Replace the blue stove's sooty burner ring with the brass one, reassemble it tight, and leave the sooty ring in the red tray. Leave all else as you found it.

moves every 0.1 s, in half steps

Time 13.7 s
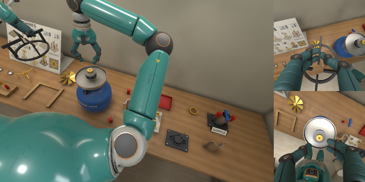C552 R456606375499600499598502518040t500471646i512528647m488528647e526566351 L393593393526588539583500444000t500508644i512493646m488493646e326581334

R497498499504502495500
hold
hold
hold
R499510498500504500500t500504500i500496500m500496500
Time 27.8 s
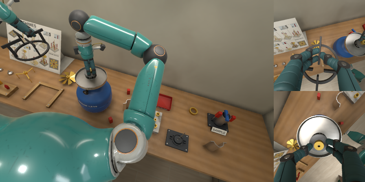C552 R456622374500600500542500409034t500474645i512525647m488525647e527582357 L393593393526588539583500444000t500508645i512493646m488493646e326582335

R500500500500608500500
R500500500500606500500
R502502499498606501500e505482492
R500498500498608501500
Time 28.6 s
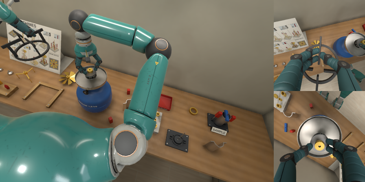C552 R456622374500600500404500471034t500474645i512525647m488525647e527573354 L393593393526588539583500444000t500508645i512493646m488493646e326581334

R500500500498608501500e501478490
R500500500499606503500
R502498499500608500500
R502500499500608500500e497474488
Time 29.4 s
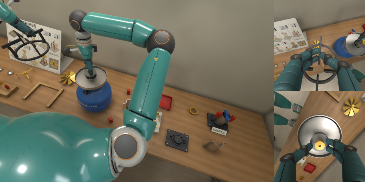C552 R456622374500600500473500596034t500474645i512525647m488525647e527563349 L393593393526588539583500444000t500508645i512493646m488493646e326581334

R500498500500606500500
R502500499500608500500e495474484
R500500500500608500500
R500500500500608500500
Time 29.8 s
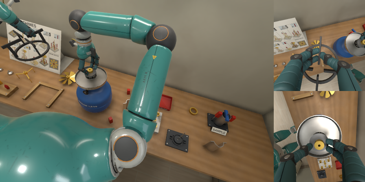C552 R456622374500600500550500587034t500474645i512525647m488525647e525558346 L393593393526588539583500444000t500508645i512493646m488493646e326582334

R500500500500608500500t500504500i500495500m500495500e491472482
R502500499501608502500t500505500i500494500
R502500499500606500500t500505500i500494500m500494500
R500502500500592500500t500505500i500494500m500494500e487476484
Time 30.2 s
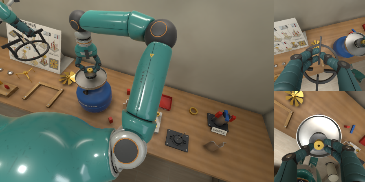C552 R456622374500600500594500534025t500478646i512520647m488520647e523552343 L393593393526588539583500444000t500508645i512493646m488493646e326582334

R500502500500574500500t500500499i500494500m500494500
R502502499500544500500t500499500i500494500m500494500
R503502501500516500500i500494500m500494500
R500500500500504500500i500499499m500494499
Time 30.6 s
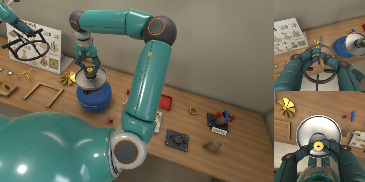C552 R456623374500600500600500499019t500477646i512513647m488513647e522550341 L393593393526588539583500444000t500508645i512493646m488493646e326581334

R500500500500496500500t500502499i500498499m500499499
R500500500500470500500t500507498i500495498m500496498
R500500500500440500500t500511496i500491497m500493497
R500500500500414500500t500510497e510520512
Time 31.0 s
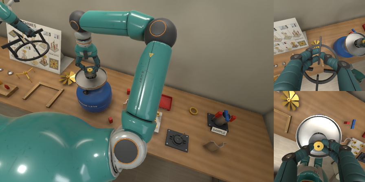C552 R456623374500600500596500528017t500479645i512513647m488513646e523552342 L393593393526588539583500444000t500508645i512493646m488493646e326581334

R499500498500396500500
R499498498500390500500
R499498498500388500500t500509497i500491496m500493497e511526517
R499500498500388500500t500511497i500489496m500492497
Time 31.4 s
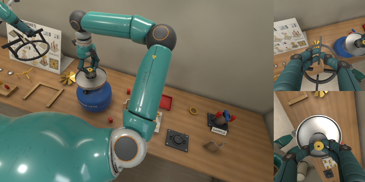C552 R456623375500600500546500589016t500479645i512513647m488512646e525557346 L393593393526588539583500444000t500508645i512493646m488493646e326582334

R499500496500388500500t500512496m500491497e507524515
R499498496500388500500i500488496
R501500497500388500500i500488495m500490496e506524513
R501500497500388500500
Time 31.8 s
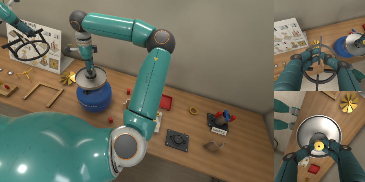C552 R456623375500600500465500594016t500480645i512514647m488513647e527563349 L393593393526588539583500444000t500508645i512493646m488493646e326582334

R499498496502390499500
R501500494501388497500e502520511
R502500496499386498500
R502498496499388498500
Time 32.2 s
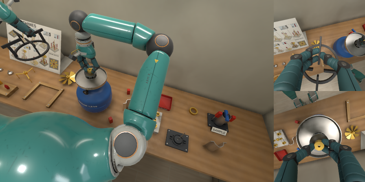C552 R456622375500600500407500538016t500480645i512514647m488513647e527568352 L393593393526588539583500444000t500508645i512493646m488493646e326581334

R502498496500388500500e502524511
R502500496500388500500
R502498496502388499500e498518508
R503498498501388497500
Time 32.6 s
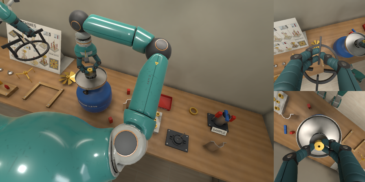C552 R456622375500600500410500457016t500480645i512514647m488513647e528573354 L393593393526588539583500444000t500508645i512493646m488493646e326582334

R503498498501388497500
R503498498502388499500e500518507
R503498498502388499500
R503498498502388499500
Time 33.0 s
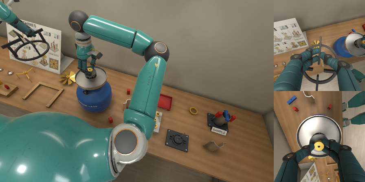C552 R456622374500600500470500405016t500480645i512513647m488513647e527577356 L393593393526588539583500444000t500508645i512493646m488493646e326581334

R503498501499388498500e497518507
R503498501501388497500
R503498501502388499500
R503498501500388500500e501516504
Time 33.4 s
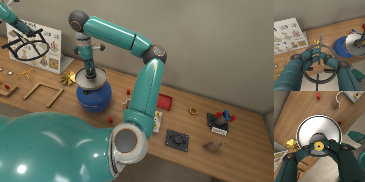C552 R456622374500600500550500414016t500480645i512513647m488513647e527582357 L393593393526588539583500444000t500508645i512493646m488493646e326581334

R500498500500392500500
R500498500502404499500
R500498500502422499500t500508497i500491497m500492497
R500498500500456500500t500503499i500497499m500497499
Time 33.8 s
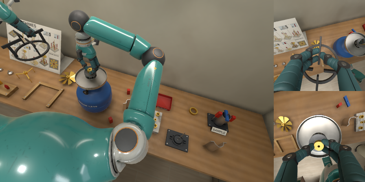C552 R456622374501600500592499461017t500479645i512513647m488513647e526585358 L393593393526588539583500444000t500508645i512493646m488493646e326581334

R500496500t500499500i500501500m500501500
Rt500498500i500502500m500502500
Rt500497500i500503500m500503500
Rt500496500i500504500m500504500
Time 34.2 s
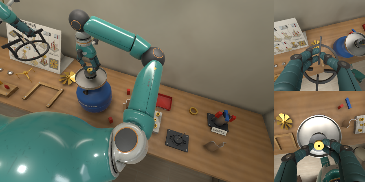C552 R456622374500600500593500463022t500476645i512516647m488516647e526586358 L393593393526588539583500444000t500508645i512493646m488493646e326581334

Rt500495500i500510500m500510500
Rt500498500i500508500
hold
R500500500500502500500
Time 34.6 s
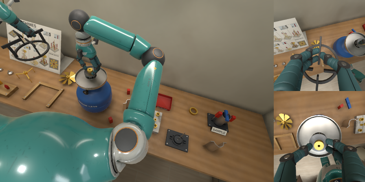C552 R456622374500600500593500463034t500473645i512525647m488525647e526586358 L393593393526588539583500444000t500508645i512493646m488493646e326581334

R500500500500512500500e503490498
R500498500500528500500
R500498500500554500500
R500500500500578500500e506476491
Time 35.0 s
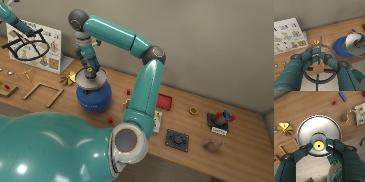C552 R456622374500600500578500437034t500473645i512525647m488525647e526584358 L393593393526588539583500444000t500508645i512493646m488493646e326581334

R500500500500594500500e507458486
R502500499500604500500
R501498497501608502500e505474490
R500502500498608501500
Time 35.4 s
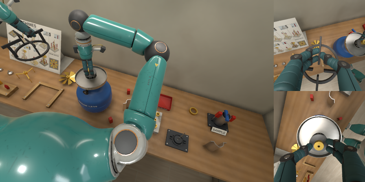C552 R456622374500600500512500401034t500473645i512525647m488525647e527577355 L393593393526588539583500444000t500508645i512493646m488493646e326581334

R500498500498608501500
R500500500500608500500e503478491
R502500499500606500500
R500500500500606500500e501476490
